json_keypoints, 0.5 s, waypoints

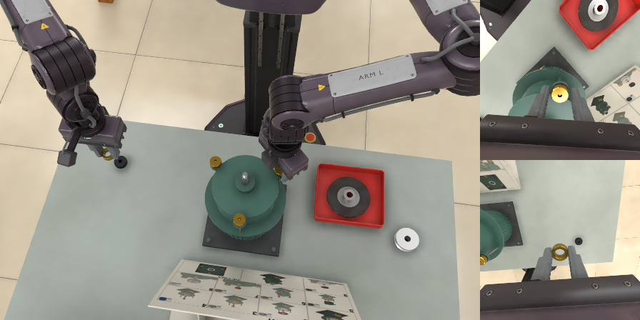R 469 -284 319, 0 0 -100, 2 -100 0, 25. L 413 79 229, 0 0 -100, 72 69 0, 34. Base. Camera 842 75 1178, -42 -8 -90, -16 99 -2
{"right": {"points": [468.8, -283.8, 438.7, 468.5, -261.6, 318.7, 469.2, -306.3, 318.7]}, "left": {"points": [412.8, 79.2, 349.3, 432.6, 98.1, 229.4, 393.5, 60.7, 229.2]}, "base": [0.0, 0.0, 0.000]}

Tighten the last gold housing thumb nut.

{"right": {"points": [468.8, -283.7, 438.5, 468.5, -267.7, 318.5, 469.0, -300.1, 318.5]}, "left": {"points": [412.2, 79.7, 348.4, 417.1, 95.5, 228.4, 408.3, 63.6, 228.4]}, "base": [-0.1, -0.1, 0.000]}
